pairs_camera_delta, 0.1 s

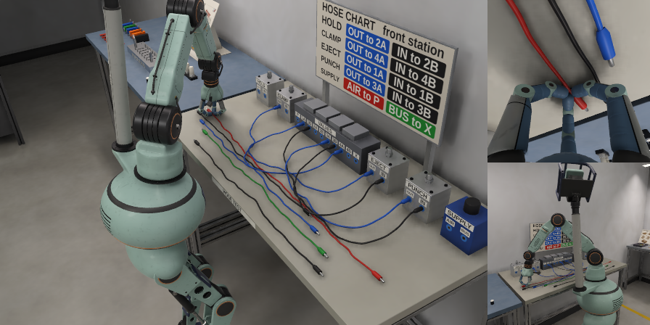R -125 -199 2103, 2 75 67, -84 -35 42, 3, tips 0 -10 133, 11 7 134, -6 2 134. Base. Camera 1004, -7 -83 -56

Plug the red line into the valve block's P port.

position x=-1 y=-7 z=-5 rotation rx=-0.1 ry=+0.0 rz=+0.0 grip=-3 thumb thumb_x=+0 thumb_y=+2 thumb_z=-1 index index_x=-3 index_y=-2 index_z=-2 middle middle_x=+3 middle_y=+0 middle_z=-2 | base forward=+0 left=+0 turn_left=+0.0
